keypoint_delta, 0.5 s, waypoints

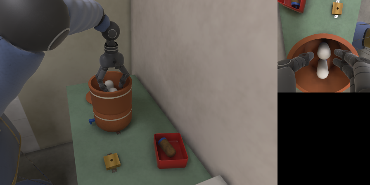R -120 488 784, -3 100 1, -93 -2 -36, 57, tips 0 -40 176, 15 39 178, -15 39 178. Base. Camera 761, 1 56 83, 100 -1 0

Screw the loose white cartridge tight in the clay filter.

R499481500460500507545502493t500518500i500482500m500483500 B500500500
